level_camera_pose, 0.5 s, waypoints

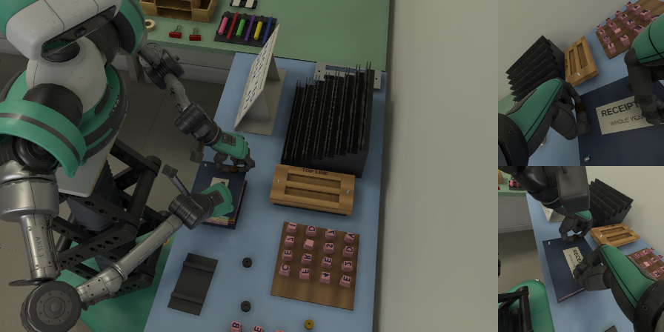R -100 1106 743, -24 91 35, 81 -1 58, 0, tips 16 43 124, 24 50 125, 5 45 121, -10 43 56, -22 42 51. L -35 1121 850, 1 100 0, -100 1 -1, 9, tips 17 -29 106, 18 -62 107, 7 -43 73, -10 -40 65, -21 -39 59. Base. Camera 1184, 0 79 61, 100 0 0
R475777436476591535581499558000t500500500i500500500m500500500r500500500l500500500 L491780463501600500400501499009t500500500i500500500m500500500r500500500l500500500 B500500500

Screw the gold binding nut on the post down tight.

R475778435475591535581500558001t500514494i498492497m500499500 L492780462500600501458499591000t501492497i501506498m500500494r500500494l501499496
